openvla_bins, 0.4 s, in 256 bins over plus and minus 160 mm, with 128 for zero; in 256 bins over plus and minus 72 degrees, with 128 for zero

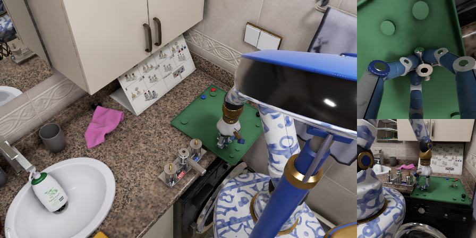R 193 93 1285, -2 63 77, -100 -8 5, 13, tips 0 -6 145, 18 9 146, -17 8 146. Base. Camera 1071, 1 -64 -77

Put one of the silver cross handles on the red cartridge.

128 126 125 128 128 128 1 128 128 128 128 128 128 128 128 128 128 128 128
